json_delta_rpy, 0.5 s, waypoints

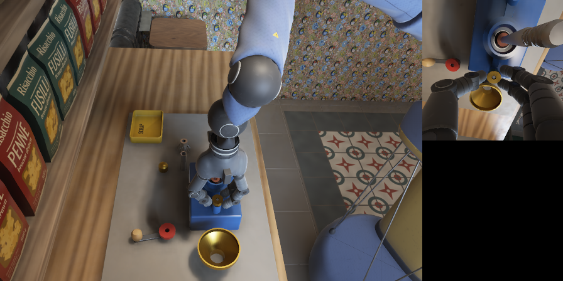R 816 -90 133, 0 0 -100, -99 14 0, 23, tips 0 -23 175, 15 23 177, -15 21 177. Camera 1049 345 843, -29 -63 -72, -93 36 7

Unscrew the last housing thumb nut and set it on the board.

{"arm": {"position": {"x": -1.3, "y": -1.2, "z": -0.2}, "rotation": {"roll": 0.1, "pitch": 0.0, "yaw": -57.2}, "grip": 0.16, "thumb": {"thumb_x": 0.0, "thumb_y": -0.7, "thumb_z": 1.9}, "index": {"index_x": 0.0, "index_y": -0.7, "index_z": 2.0}, "middle": {"middle_x": 0.0, "middle_y": 0.3, "middle_z": 1.7}}}
